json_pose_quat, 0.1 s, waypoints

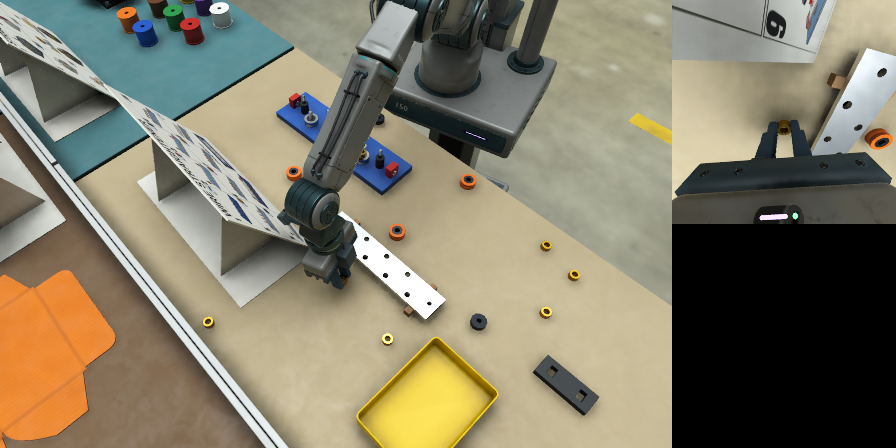R 674 64 23, -2 19 -98, -100 -4 1, 19. Base. Camera 1035 323 883, -45 -32 -83, -53 85 -4
{"arm": {"position": [0.674, 0.064, 0.023], "rotation": [0.062, -0.718, 0.689, 0.072], "gripper": 0.019}, "base": [0.000, 0.000, 0.000]}

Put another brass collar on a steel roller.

{"arm": {"position": [0.669, 0.062, 0.042], "rotation": [0.063, -0.718, 0.690, 0.071], "gripper": 0.001}}
